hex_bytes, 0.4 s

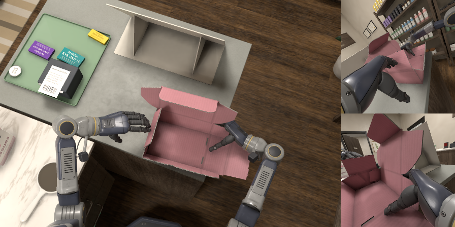R 145 1177 346, -86 52 0, -24 -39 89, 96, tips 21 -12 123, 21 106 124, 4 107 126, -13 107 122, -28 105 102. L -123 1104 318, 45 89 0, -87 44 -23, 96, tips 15 12 123, 20 -105 124, 4 -106 125, -13 -107 122, -28 -104 102. Base. Camera 2096, 0 94 34, 100 0 0

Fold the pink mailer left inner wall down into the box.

8008008008008008000007E17FA7F58008008008008008008008008008008008009187FB8439557964B00008008008008107F77F8800800800800800800800800800800800800
